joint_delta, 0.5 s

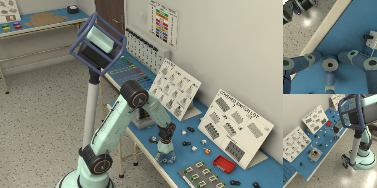R joints -25 16 125 -9 29 0, 323 163 18, 0 0 -100, 85 53 0, 36, tips 0 -26 146, 23 12 146, -22 13 146. Torso joints 189. Base. Camera 88 -1042 1284, 7 83 -55, 100 -9 -1

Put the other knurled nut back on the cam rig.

R500499501500498500485t500510500i491496500m504497500 B500500500
